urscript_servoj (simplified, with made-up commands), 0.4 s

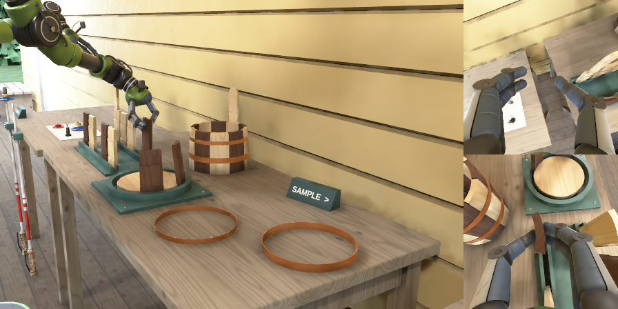R joints -20 24 48 -57 -68 -139, 573 -210 143, -22 -63 -74, -96 28 4, 5, tips 0 -11 144, 12 11 146, -12 11 146. L joints 20 21 85 50 -107 30, 671 273 331, 66 -28 -70, -56 -80 -21, 43, tips 0 31 146, 12 -30 147, -12 -30 147. Torso joints 840. Base. Camera -347 -1507 481, 69 67 -27, 70 -72 0
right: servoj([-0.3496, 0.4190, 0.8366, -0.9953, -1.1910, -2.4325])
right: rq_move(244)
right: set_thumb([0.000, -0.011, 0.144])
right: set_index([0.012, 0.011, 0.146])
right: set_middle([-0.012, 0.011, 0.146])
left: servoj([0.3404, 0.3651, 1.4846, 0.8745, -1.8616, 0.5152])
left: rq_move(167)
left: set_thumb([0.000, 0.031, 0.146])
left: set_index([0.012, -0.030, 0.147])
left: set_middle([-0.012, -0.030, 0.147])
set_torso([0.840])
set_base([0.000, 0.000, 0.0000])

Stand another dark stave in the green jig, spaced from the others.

right: servoj([-0.3067, 0.2309, 1.2482, -0.9149, -1.3098, -2.6660])
right: rq_move(255)
right: set_thumb([0.000, 0.018, 0.126])
right: set_index([0.012, -0.013, 0.134])
right: set_middle([-0.012, -0.014, 0.133])
left: servoj([0.3402, 0.3645, 1.4860, 0.8744, -1.8617, 0.5157])
set_base([0.000, 0.000, 0.0003])
